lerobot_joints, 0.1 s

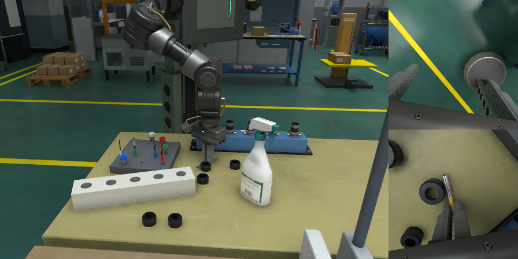R joints 77 41 -113 86 -58 -8 36, 508 -354 15, 0 0 -100, -99 -15 0, 6. L joints -6 132 7 114 -69 37 126, 376 510 441, 0 0 -100, 0 -100 0, 110. Torso joints 754. Base. Camera 1182 -933 503, -73 56 -39, 61 79 0
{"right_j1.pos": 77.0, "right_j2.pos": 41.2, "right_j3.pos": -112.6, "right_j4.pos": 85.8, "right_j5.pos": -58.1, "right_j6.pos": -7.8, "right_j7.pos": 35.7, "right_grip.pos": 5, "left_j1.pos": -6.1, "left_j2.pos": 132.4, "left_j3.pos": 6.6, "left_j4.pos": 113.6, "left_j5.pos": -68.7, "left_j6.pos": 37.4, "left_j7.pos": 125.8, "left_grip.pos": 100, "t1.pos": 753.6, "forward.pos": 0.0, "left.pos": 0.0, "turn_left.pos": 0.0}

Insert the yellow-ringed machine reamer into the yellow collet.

{"right_j1.pos": 79.2, "right_j2.pos": 42.4, "right_j3.pos": -111.8, "right_j4.pos": 88.7, "right_j5.pos": -60.6, "right_j6.pos": -7.6, "right_j7.pos": 37.2, "right_grip.pos": 0, "left_j1.pos": -6.0, "left_j2.pos": 132.4, "left_j3.pos": 6.6, "left_j4.pos": 113.7, "left_j5.pos": -68.8, "left_j6.pos": 37.3, "left_j7.pos": 125.8, "left_grip.pos": 100, "t1.pos": 753.7, "forward.pos": -0.3, "left.pos": 0.0, "turn_left.pos": 0.0}
